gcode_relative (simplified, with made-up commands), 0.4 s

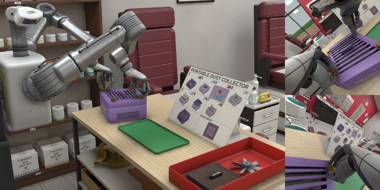R 616 -29 134, 0 0 -100, 71 -71 0, 21, tips 15 32 134, 26 68 135, 7 68 135, -11 43 71. L 527 184 134, 0 0 -100, -98 21 0, 20, tips 15 -32 134, 25 -68 135, 7 -68 135, -11 -47 60. Base. Camera -277 -1427 669, 52 80 -31, 84 -55 -1

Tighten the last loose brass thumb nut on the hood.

T1 G91 G1 X0.2 Y-0.8 Z-0.3 A0.0 B0.1 C-47.3 S3.4
T1 M100 (thumb) 0.4 7.2 -2.5
T1 M100 (index) -0.9 -3.5 -0.4
T1 M100 (middle) -0.9 -4.3 -2.0
T1 M100 (ring) 0.1 0.3 -4.9
T2 G91 G1 X0.8 Y-0.5 Z2.1 A-0.3 B-0.2 C47.1 S26.2
T2 M100 (thumb) -0.4 4.5 0.1
T2 M100 (index) 1.0 -5.1 0.1
T2 M100 (middle) 0.1 -5.1 1.3
